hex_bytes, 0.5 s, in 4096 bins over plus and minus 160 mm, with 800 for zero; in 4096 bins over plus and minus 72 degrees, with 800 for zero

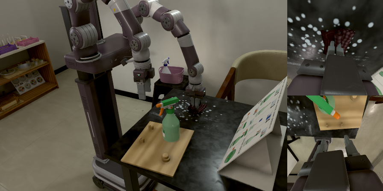R -41 485 874, -1 100 1, -34 0 -94, 56. L 220 719 1088, 1 100 0, 83 -1 -56, 8. Base. Camera 1488, -5 49 87, 100 10 0

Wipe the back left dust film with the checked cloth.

8008008008008008006648022DF81D92D849803F05800800800
